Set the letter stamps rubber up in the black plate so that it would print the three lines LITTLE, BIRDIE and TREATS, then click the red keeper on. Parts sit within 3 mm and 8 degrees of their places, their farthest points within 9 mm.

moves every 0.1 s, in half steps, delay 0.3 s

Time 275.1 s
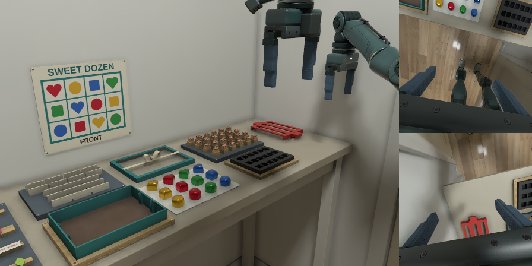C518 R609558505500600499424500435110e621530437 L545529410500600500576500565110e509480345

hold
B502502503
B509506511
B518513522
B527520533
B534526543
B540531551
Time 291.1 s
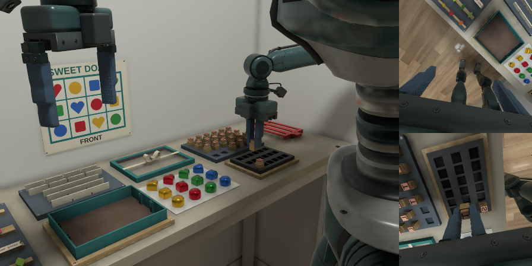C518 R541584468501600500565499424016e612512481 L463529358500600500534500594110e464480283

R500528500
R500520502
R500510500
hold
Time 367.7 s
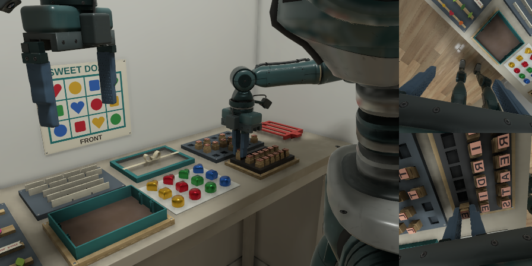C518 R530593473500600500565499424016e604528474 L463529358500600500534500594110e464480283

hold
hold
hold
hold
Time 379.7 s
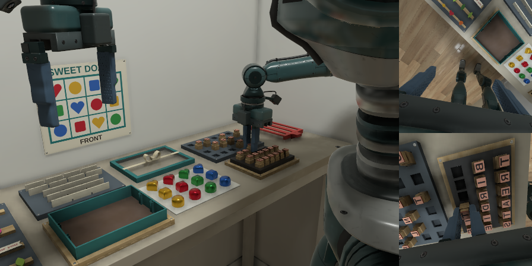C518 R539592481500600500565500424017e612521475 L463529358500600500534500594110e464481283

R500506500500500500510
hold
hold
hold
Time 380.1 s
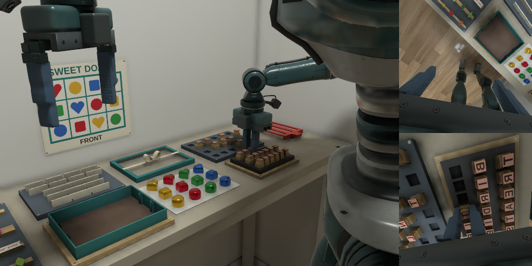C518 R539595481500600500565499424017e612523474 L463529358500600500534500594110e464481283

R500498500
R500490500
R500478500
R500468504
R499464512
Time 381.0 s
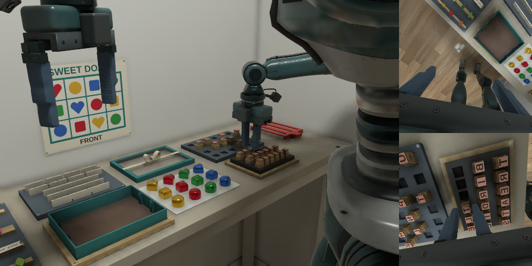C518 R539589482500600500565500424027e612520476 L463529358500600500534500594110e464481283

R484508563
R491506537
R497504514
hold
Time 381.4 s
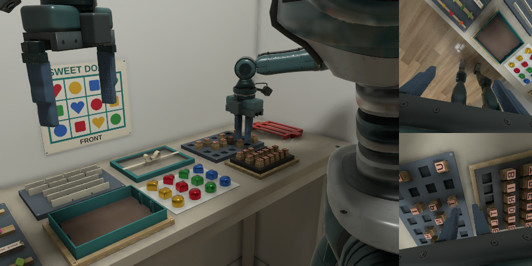C518 R535588497500600499565499424027e606520480 L463529358500600500534500594110e464480283

hold
R500510500
R500520500
R500528500
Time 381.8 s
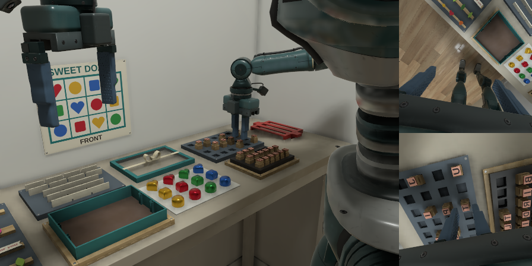C518 R533589502500600499565499424027e604520481 L463529358500600500534500594110e464480283

R500528500
R500520500
R500510500
R500504500
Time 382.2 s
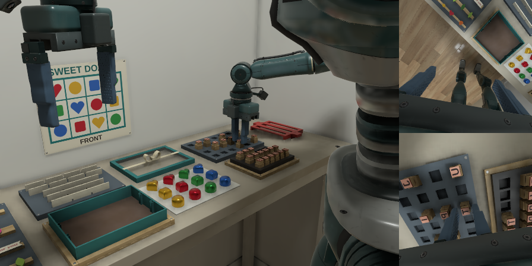C518 R534593502500600499565499424027e603521480 L463529358500600500534500594110e464480283

R500502500
hold
R500500500500502500473
hold
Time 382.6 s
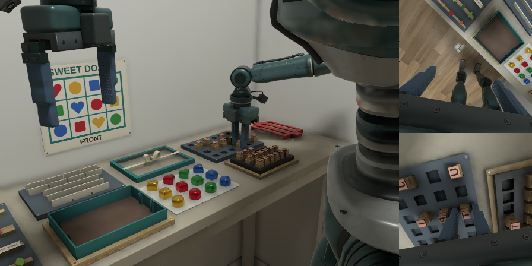C518 R533595502500600500565500424027e602523479 L463529358500600500534500594110e464480283

hold
hold
R500498500
R500492500
R500480500
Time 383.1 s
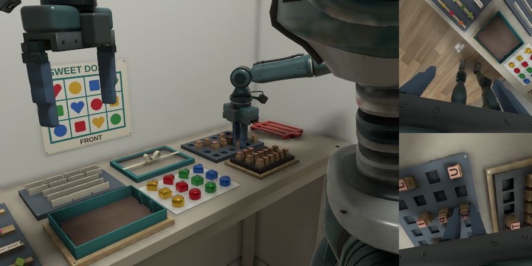C518 R533596502500600500565500424017e602523479 L463529358500600500534500594110e464480283

R502460500
R502446496
R512452481
R522470462
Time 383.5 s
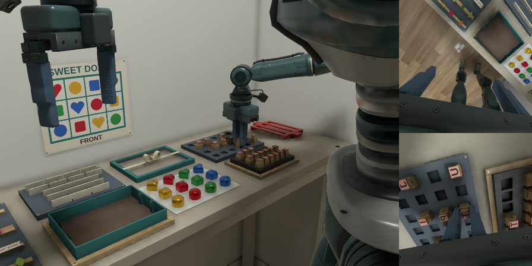C518 R533594502500600500565500424017e603522480 L463529358500600500534500594110e464480283

R534486441
R541496429e547500470
R536504437
R526508454
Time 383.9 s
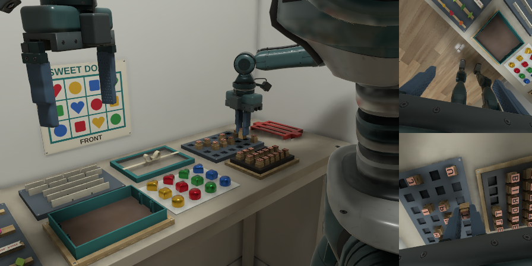C518 R536584498500600500565500424017e607517481 L463529358500600500534500594110e464480283

R512518477
R505528492
R500526500
R498518500500498500500
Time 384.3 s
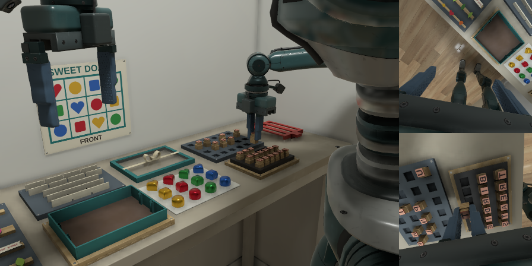C518 R543584485500600500565500424017e616517475 L463529358500600500534500594110e464480283

hold
hold
R500500500
hold
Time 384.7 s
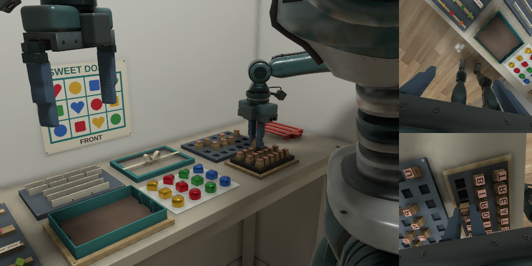C518 R543589485500600500565499424017e616518474 L463529358500600500534500594110e464480283

hold
R502504500
R502508500
R500514500
R498518500500500502500
R500518500
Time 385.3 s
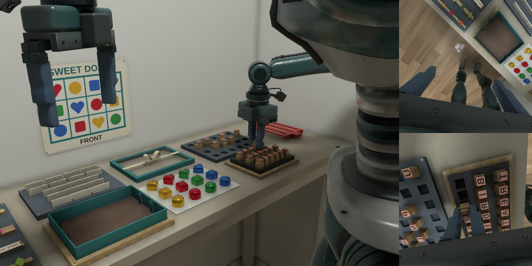C518 R544590484501600500565499424017e615519474 L463529358500600500534500594110e464480283

R500514500
R500508500
R500504500500500500510
R500502500
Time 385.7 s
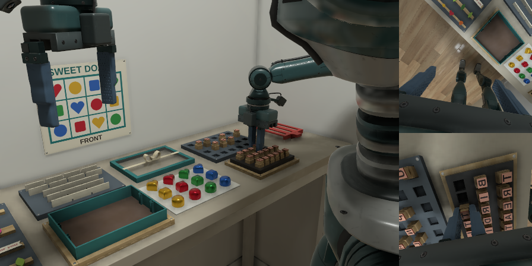C518 R544594484500600499565500424017e615520473 L463529358500600500534500594110e464480283

hold
hold
hold
R500492500
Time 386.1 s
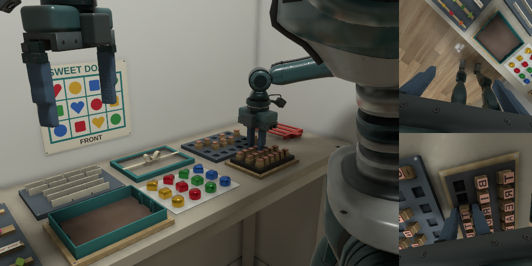C518 R544594484500600500565500424026e615520473 L463529358500600500534500594110e464480283

R500480500
R500468502
R495462508
R484474525
R468488543
R456498564500500498500
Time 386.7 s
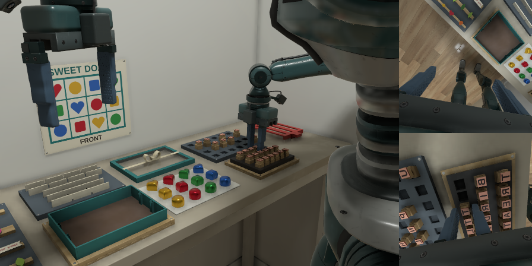C518 R543591485500600500565500424027e616519474 L463529358500600500534500594110e464480283

R447500577e435514528
R440500583
R440502581
R445504577
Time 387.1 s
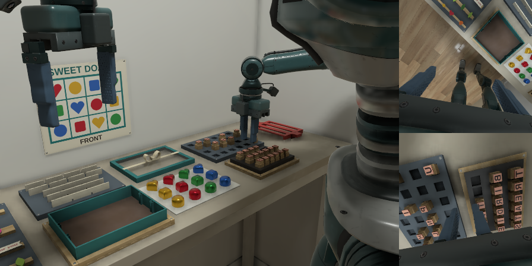C518 R538587493500600499565499424027e609518479 L463529358500600500534500594110e464480283

R451506570
R466506547
R480506526
hold
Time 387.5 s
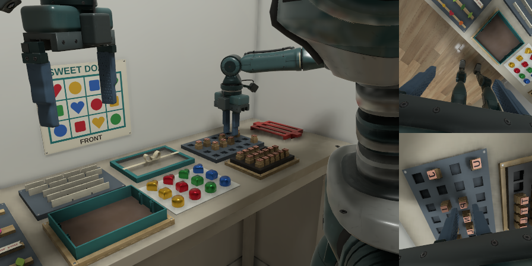C518 R525588510501600499565499424027e594521483 L463529358500600500534500594110e464480283

R498502504
hold
hold
R500510500
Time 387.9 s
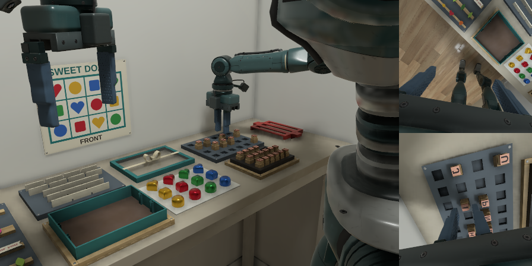C518 R520589517500600499565499424027e586523484 L463529358500600500534500594110e464480283

R502520500
R502528500
R500528500
R498520500
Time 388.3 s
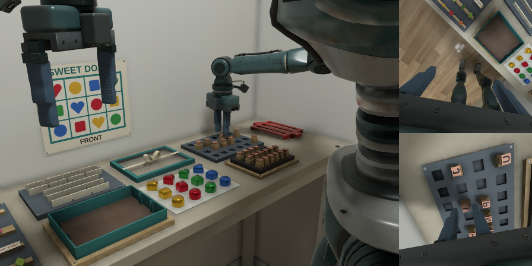C518 R520591517500600500565499424027e586523484 L463529358500600500534500594110e464480283

R498510500
hold
hold
R500500500500500500473
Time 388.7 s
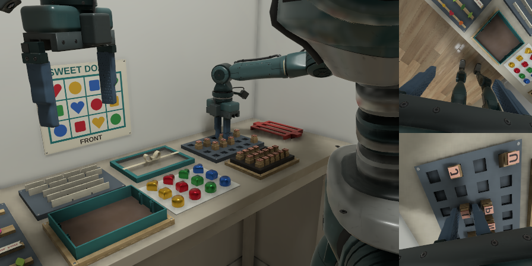C518 R520595517500600500565499424027e585525483 L463529358500600500534500594110e464480283

hold
hold
hold
R500498500
R500488500
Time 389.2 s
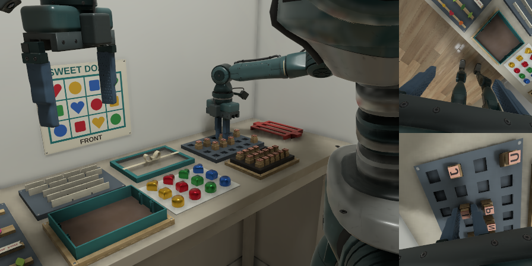C518 R520596517500600500565500424022e585525483 L463529358500600500534500594110e464480283

R502476500
R502454498
R507442493
R524452474
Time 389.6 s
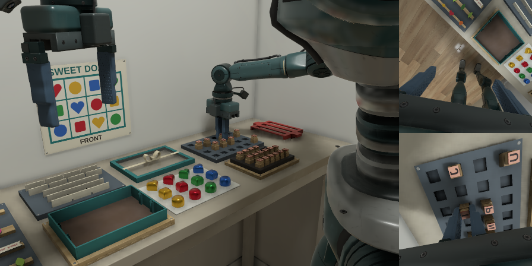C518 R520595517500600500565500424017e585525483 L463529358500600500534500594110e464480283

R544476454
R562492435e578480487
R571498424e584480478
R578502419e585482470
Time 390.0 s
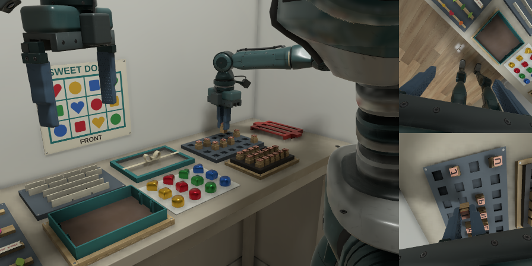C518 R522585515500600500565500424017e591521485 L463529358500600500534500594110e464480283

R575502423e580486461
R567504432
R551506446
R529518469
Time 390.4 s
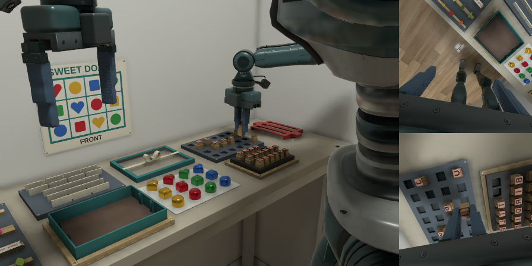C518 R535584502500600500565500424017e608516481 L463529358500600500534500594110e464480283

R511528487
R502528498
R500520502
R500510500
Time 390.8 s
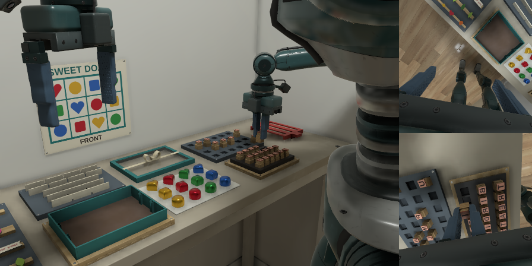C518 R547585488500600500565500424017e619515474 L463529358500600500534500594110e464480283

hold
hold
R500504500
R502510500
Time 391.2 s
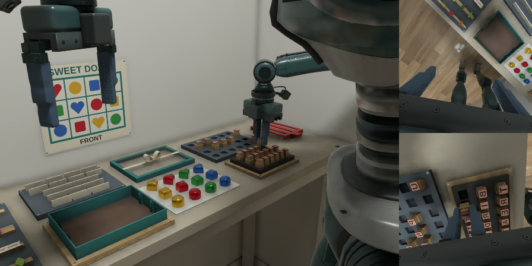C518 R548589488500600500565500424016e619516473 L463529358500600500534500594110e464480283

R500514500
R500518500
R500516500
R500514500
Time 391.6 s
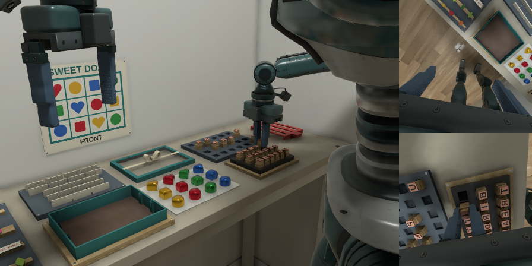C518 R548591488501600500565499424016e618517473 L463529358500600500534500594110e464480283

R500510500
R500506500500500500510
hold
hold
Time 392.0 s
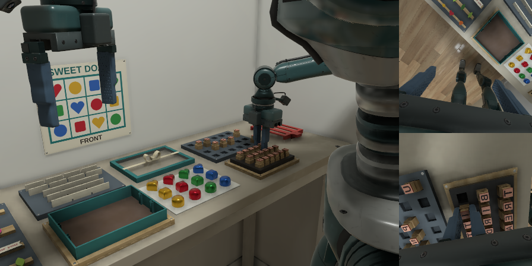C518 R548594488500600500565499424016e618518472 L463529358500600500534500594110e464480283

hold
R500498500
R500488500
R500478500
R496468502
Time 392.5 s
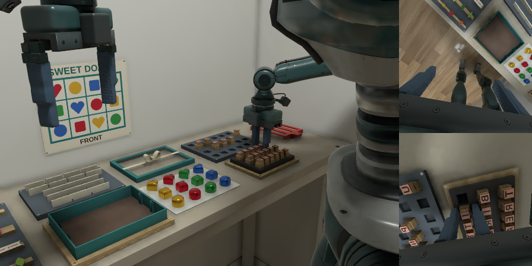C518 R548594488500600500565500424026e618518472 L463529358500600500534500594110e464480283

R487464505
R459476512
R430492520
R407500528
